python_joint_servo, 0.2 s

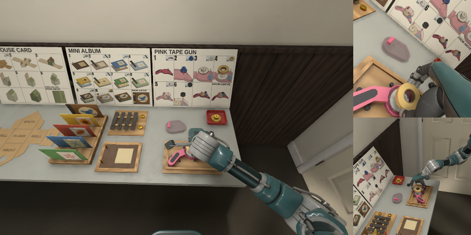R joints 21 34 -50 120 7 -84 58, 455 -69 65, 0 0 -100, 100 -2 0, 47, tips 15 15 124, 24 77 125, 6 77 125, -10 42 56, -22 42 51. Torso joints 750. Base. Head 0 52. Camera 128 -3 684, 62 0 -79, 0 -100 0
arm.servo_j([0.362, 0.593, -0.881, 2.087, 0.117, -1.463, 1.010])
arm.gripper.move(0.047)
arm.move_thumb(0.015, 0.015, 0.124)
arm.move_index(0.024, 0.077, 0.125)
arm.move_middle(0.006, 0.077, 0.125)
arm.move_ring(-0.010, 0.042, 0.056)
arm.move_little(-0.022, 0.042, 0.051)
torso.move(0.750)
base.move(0.000, 0.000, 0.000)
head.move(0.000, 0.906)

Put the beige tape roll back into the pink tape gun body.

arm.servo_j([0.359, 0.592, -0.883, 2.082, 0.114, -1.457, 1.010])
arm.gripper.move(0.032)
arm.move_thumb(0.016, 0.026, 0.123)
arm.move_index(0.023, 0.071, 0.125)
arm.move_middle(0.006, 0.071, 0.124)
arm.move_little(-0.021, 0.041, 0.052)
